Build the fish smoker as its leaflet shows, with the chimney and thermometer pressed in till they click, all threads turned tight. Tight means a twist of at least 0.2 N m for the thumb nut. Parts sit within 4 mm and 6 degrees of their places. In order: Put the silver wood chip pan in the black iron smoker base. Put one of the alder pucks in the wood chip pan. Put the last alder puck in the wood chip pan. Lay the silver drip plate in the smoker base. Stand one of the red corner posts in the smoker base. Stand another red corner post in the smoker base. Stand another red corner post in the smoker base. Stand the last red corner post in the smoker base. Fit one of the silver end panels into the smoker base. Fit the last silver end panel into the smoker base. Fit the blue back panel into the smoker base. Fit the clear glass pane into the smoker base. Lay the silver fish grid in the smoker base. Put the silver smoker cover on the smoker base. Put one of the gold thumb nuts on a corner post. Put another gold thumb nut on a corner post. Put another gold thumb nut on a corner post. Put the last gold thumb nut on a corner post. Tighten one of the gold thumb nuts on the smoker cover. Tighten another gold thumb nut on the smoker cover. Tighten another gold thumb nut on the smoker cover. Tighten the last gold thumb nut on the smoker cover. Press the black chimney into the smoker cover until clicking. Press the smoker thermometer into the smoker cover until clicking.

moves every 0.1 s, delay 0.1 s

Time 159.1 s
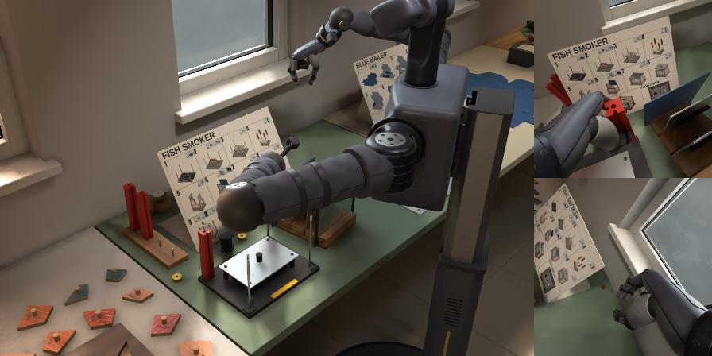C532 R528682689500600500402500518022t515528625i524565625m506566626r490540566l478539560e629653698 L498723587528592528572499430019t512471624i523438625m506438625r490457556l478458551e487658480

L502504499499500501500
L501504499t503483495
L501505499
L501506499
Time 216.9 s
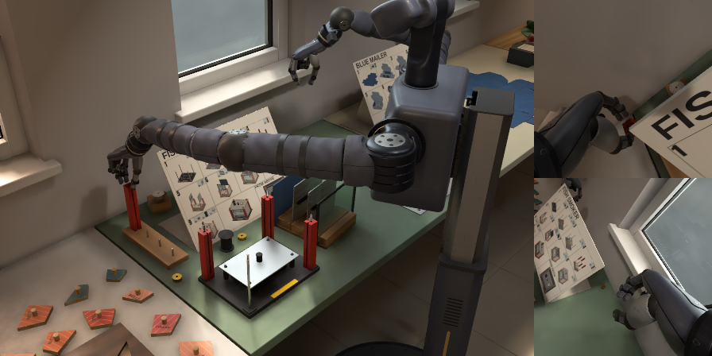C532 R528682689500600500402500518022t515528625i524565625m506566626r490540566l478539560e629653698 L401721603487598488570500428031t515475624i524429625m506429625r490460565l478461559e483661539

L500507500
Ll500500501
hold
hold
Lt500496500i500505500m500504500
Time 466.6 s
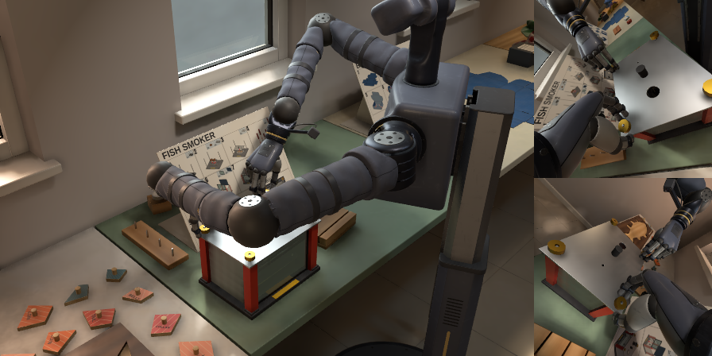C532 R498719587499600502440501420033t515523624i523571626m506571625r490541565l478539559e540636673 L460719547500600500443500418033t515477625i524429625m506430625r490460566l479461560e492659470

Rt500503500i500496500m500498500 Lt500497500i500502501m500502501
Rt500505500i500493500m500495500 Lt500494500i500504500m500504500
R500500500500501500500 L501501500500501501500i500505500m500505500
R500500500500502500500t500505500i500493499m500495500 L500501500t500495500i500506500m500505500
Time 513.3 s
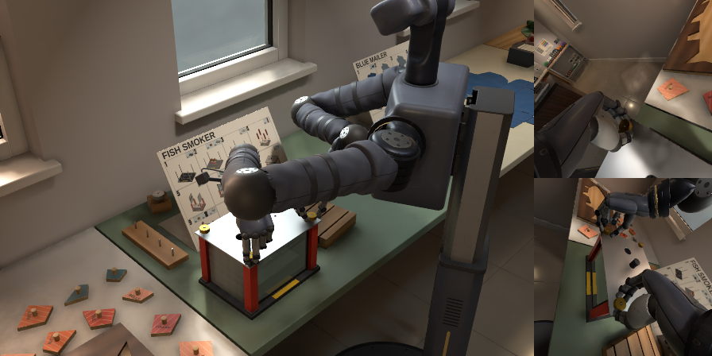C532 R526718559500600500402500480018t515529624i524562625m506562626r490543556l478542551e528686640 L488719519501600500479500598018t515471624i524438626m506437626r490458556l478458551e491646472

R500500500500475500500t500498500i500502500m500503500 L502499501500475501500t500502500i500497500m500498500
R501500500500466500500t500496500i500503500m500504500 L501500500500466500500t500503500i500496500m500497500
R501500501500457500500t500495500i500506500m500507500r500499501l500500501e510479540 L500500500500457500500t500505500i500494500m500494500r500500501l500500501e506503491
R500500501500452499500i500506500m500507500r500498504 L499500500500452500500i499493500r500500503l501501504
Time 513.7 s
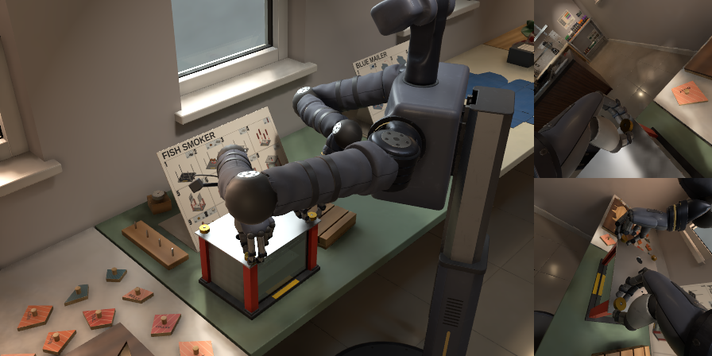C532 R526719559500600500415500447023t515527625i525565626m506565626r490543556l478542551e530682650 L488719519500600500446500584023t515473624i524435626m506435626r490458556l478458551e492647470

R500500501499453499500i499504500l501498505e507468529 L499500499500453500500i499496500r500501503l500501503
R500499500499455499500m500501500r500499506l500499503 L500500499500456500500r500502507l501502505
R499499500499457500500 L500500499500458500500l500500503
R499499500499459500500r500500502l501498503 L500500499500459500500m500500499r500500504l500500503e518503479
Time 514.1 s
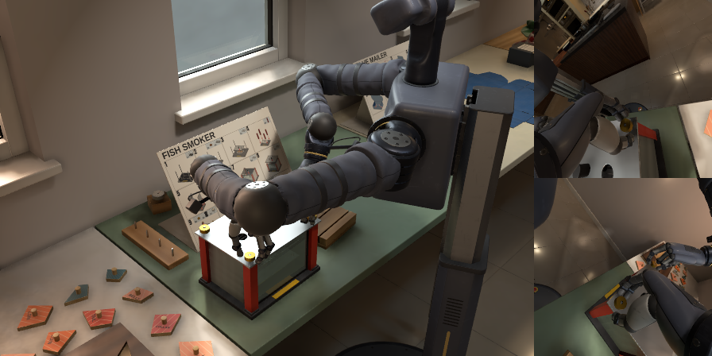C532 R527719559500600501469501405033t515523625i524570626m506572626r490541560l478540555e532669662 L488719520500600500404500529033t515477624i523429626m506430626r490459560l478460555e497649463

R499499500499459499500r500500502l501498503 L500500499500459500500r500500502l500500502
R499500499499457499500r500500502l501499503e493514484 L501500500500458500500r500500502
R500500499500455499500r500500502 L501500499500456500500i500500499l501500501
R501500499500452500500r500500502l500500501 L500499499500453501500l501500501
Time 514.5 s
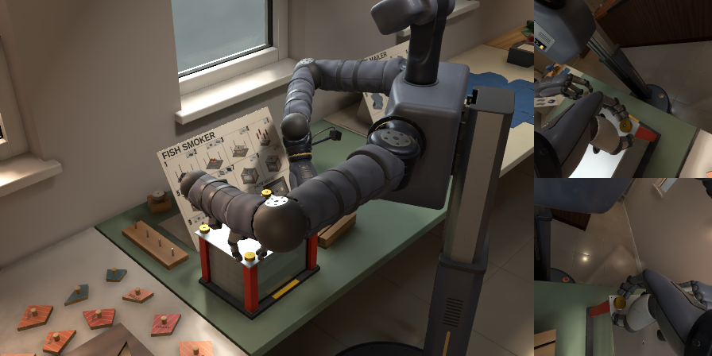C532 R526718559500600500531500405033t515523625i524570626m506571626r490541564l479538558e529667659 L488719519500600499406500467033t515477624i523429626m506430625r490460565l478460558e506651453

R500500499500448500500l500500501 L501500499501449501500
R500500499500445500500r500499501 L502500499501446501500
R500500500501445500500e485494451 L501500499500446500500l500501501
R501500500501447500500 L501500500500448500500
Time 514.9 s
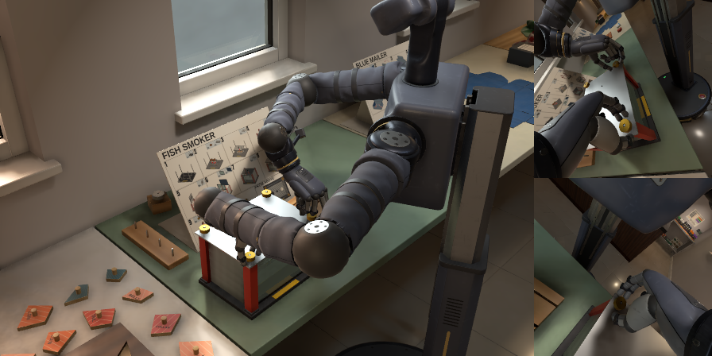C532 R526718559501600499588499453033t515523625i524570626m506571626r490541566l479539559e523671642 L488719519500600499455500411033t515477624i523429625m506430625r490460566l479460559e524655441

R500500500501450501500 L501500501500451501500e542508486
R500500500501454501500 L501499501500455501500
R500500501501458501500e497490469 L501499501500459501500
R500501501501464501500 L501500501500464500500e517503496
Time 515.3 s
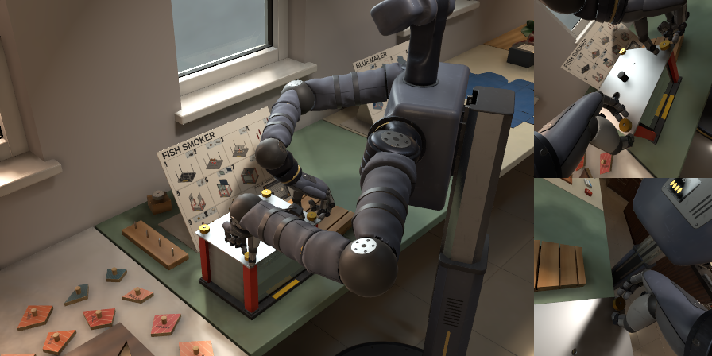C532 R526718558501600500597499526033t515523625i524570626m506571626r490540566l479539559e520668624 L488719519500600500527499404033t515477624i523429625m506430625r490460566l478461560e541658435

R499501501501472501500 L500499501501472500500
R499500500501481500500 L500499501500481500500
R500500500500491500500 L500500501500491500500
hold
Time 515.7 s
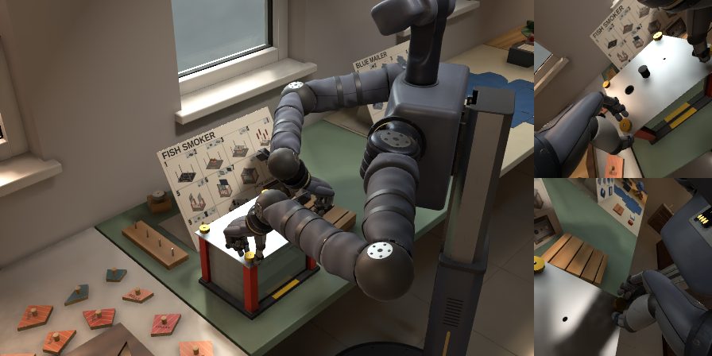C532 R526718558501600501577499564033t515523625i524570626m506571626r490540566l479539559e519665615 L488718519500600500565500424033t515477624i523429625m506430625r490460566l478461560e546658434

R500500501
hold
hold
R500500500500501500500t500503500i500496500m500496500 Lt500497500i500501500m500502500
R499500500500502500500t500506500i500493500m500494500 L501500499500501500500t500495500i500504500m500504500
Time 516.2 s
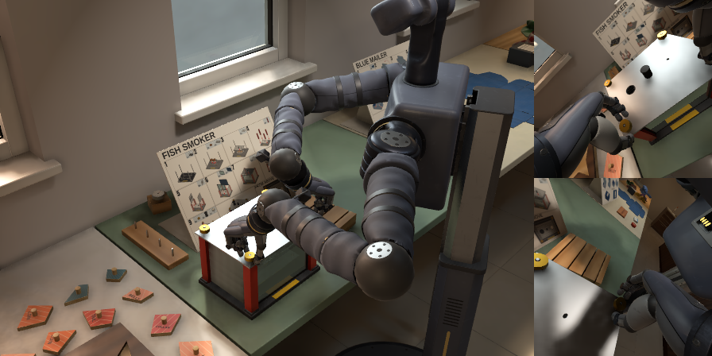C532 R526718559501600500575499566033t515523625i524570626m506571626r490540566l479539559e519665615 L488719519500600500566500425033t515477624i523429625m506430625r490460566l478461560e546658434

Rm500494500 L501500500500502500500t500495500
R500500500500502500500t500505500i500493500m500494500 L500500500500503500500t500495500i500504500m500504500
R501500500500508500500t500505499i500493499m500499499 L500499500500507500500t500496500i500504500m500504500
R500500500500515500500t500505500i500498499 L500500500500514500500t500496500m500504500
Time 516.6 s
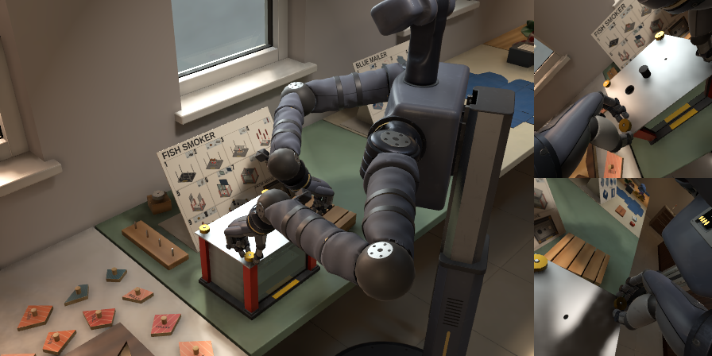C532 R526718559501600500577499564021t515528625i524564626m506565626r490540566l479539559e519666616 L488719519500600500564500423024t515472624i523433625m506434625r490460566l478461560e546658434

R500500500500523500500t500503499i499497499m500496498e500502514 L500500500500523500500t500496500i500501500m500499500
R500500500500531500500t501508498i499494498m500492498r500500498l500501498 L500500500500531500500t500497499m500501499
R500500500500538500500t502513496i498491498m500490497r500500497l501500497 L500500500500538500500t500492497i500503499m500504498r500500498l501499498
R500500500499542500500t502514496i498491497r500500497l501501497 L499500500500543500500t500488496i499506499m500508498r500500497
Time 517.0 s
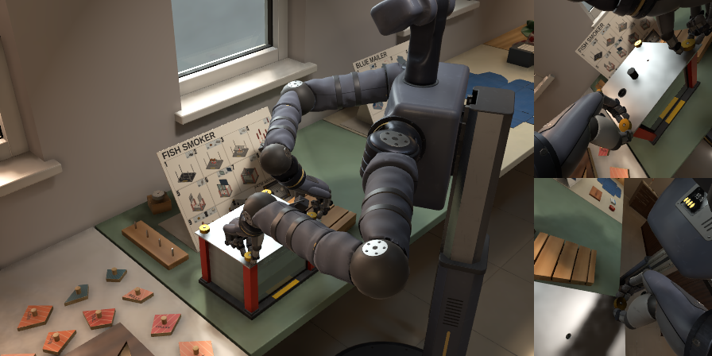C532 R526718559500600501594499535019t515530624i524562626m506565626r490540566l478539559e520667622 L488718519500600500536500407020t516469625i523435625m506434625r490460566l478461560e543657434

R499500500499547500500m499491497r500500497l501501497e506505540 L499500501500548500500t499488496i499506498m500508497l501499497
R499500500500551500500r500500497 L499500501500552500500i499505499r500500497
R499500501500554500500r500500497l500500498 L499500501500554500500t499487496r500500497l501500498
R499500501499554500500m500492497r500500497l500500498e510505529 L499500501500555500500i500503499m500506498l500500498e451489527
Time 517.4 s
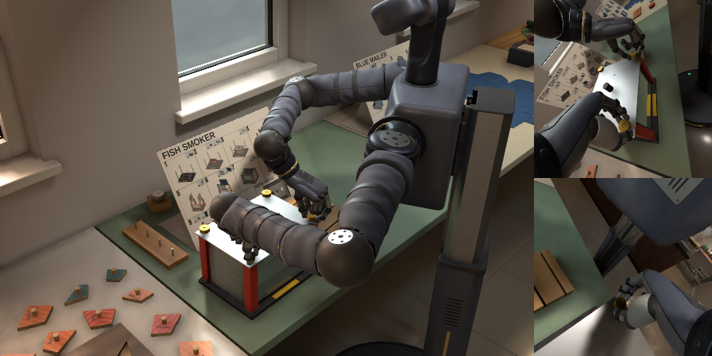C532 R526719559500600501594500466017t516530624i524562626m506563626r490540561l479540555e522670638 L488719519500600500468500405017t517469624i523437625m506436625r490460563l479460557e528655439

R499500501499553501500e516494544 L499500501500554500500t498487496r500500497l500500498
R499500501499552501500r500501497l500501498 L499499501499551500500
R500500501499548501500 L500500502499548500500r500499497l500499498
R500500501499544501500e511494522 L500500502499545500500
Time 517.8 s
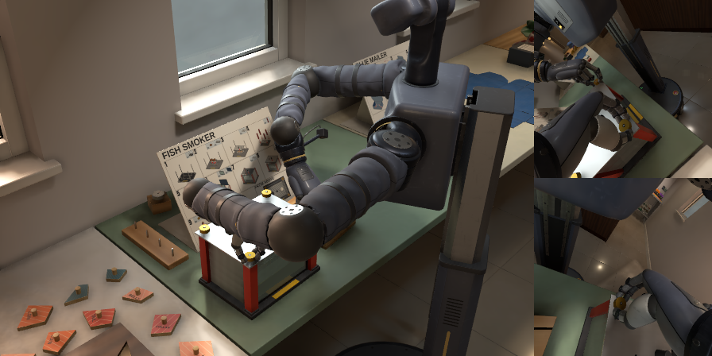C532 R526719559501600500541500409017t516530624i524562626m506563626r490540558l479540553e529669657 L488719519500600501410500457017t517469624i524438625m506437625r490460560l479460554e509651451

R500500501500542500500t500514496r500501499l500501499e511516513 L501500501499543500500
R500500501500543500500e508524504 L501500502499543500500t497486496m500505498r500499498l500499498
R500500501500544500500 L501500502499544500500
R500500501500546500500t500514496r499501499 L502499501499546500500
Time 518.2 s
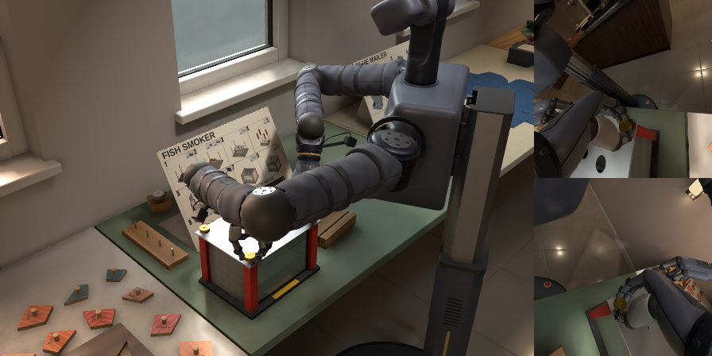C532 R526719559501600500478500403017t516530624i524562625m506563626r490541557l478542551e533672663 L488719519500600501402500521017t517469624i524437624m506437625r490459557l478459552e498649462

R500500501500549501500 L502500501499550501500t496487496r500499499
R500500500500549501500 L502500501499550501500
R500500500500545501500 L502499501499544500500e493495511
R500499500500537500500 L502500501499536500500
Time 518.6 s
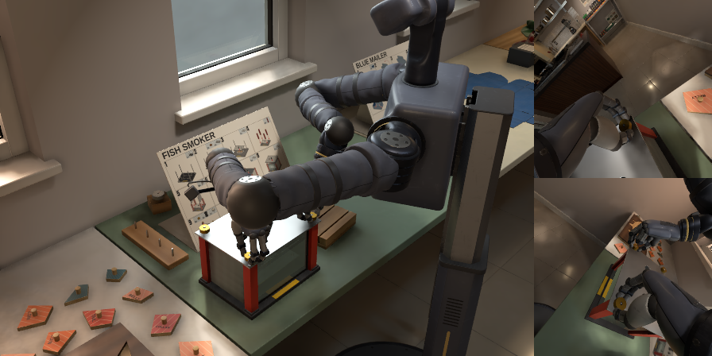C532 R526719559500600499420500441017t516530624i524562625m506563626r490542556l478542551e531682653 L488719519500600501440499580017t517469624i524437624m506436625r490458556l478458551e492648470

R500499501501527500500 L502500500500528500500e498494504
R500500501501517500500 L502499500500518500500
R500500501501508501500 L503500500499508501500
Le499496503
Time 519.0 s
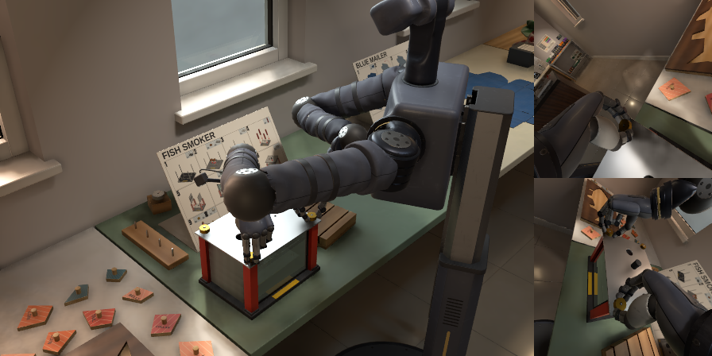C532 R526719558500600499402500479017t515530625i524561625m506563625r490542556l478542551e529688640 L488719520501600501478499598017t517469624i524437625m506436625r490457556l478458551e491646472

hold
L502499500
Lt495487496
R501500500500500500500 L501500500
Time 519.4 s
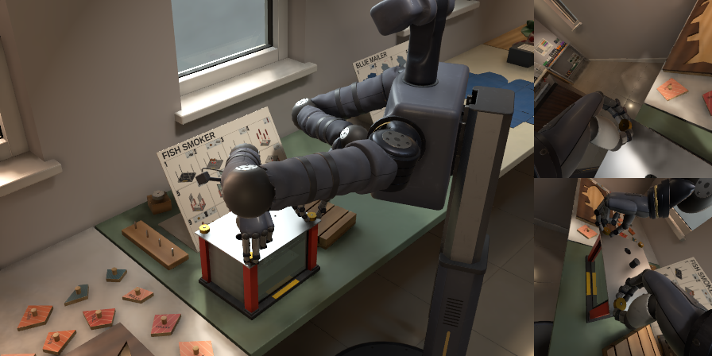C532 R526719558499600500402499481017t515530625i524561625m506563625r490542556l478542551e528688639 L488719520500600500480500598017t517469624i524437625m506436625r490457556l478458551e491645473

hold
hold
hold
R500499501500493500500t500509498i499495499m500496499 L502499500500494500500t498492498i500502500m500505499
